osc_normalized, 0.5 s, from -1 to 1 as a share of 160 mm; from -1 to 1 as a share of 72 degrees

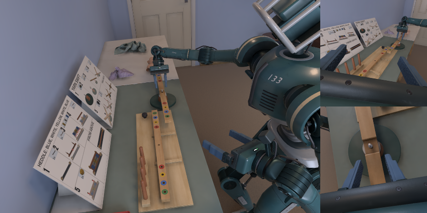R 462 -530 89, 0 51 -86, 100 1 1, 48. L 338 208 308, 54 -84 -7, -82 -51 -25, 110. Base. Camera 519 696 786, -3 -82 -57, -99 9 -8

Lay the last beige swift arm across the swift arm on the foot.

[0.067, 0.455, 0.290, -0.007, 0.002, 0.000, 0.06, 0.000, 0.000, 0.000, 0.000, 0.000, 0.000, -1.00, 0.000, 0.000, 0.000]
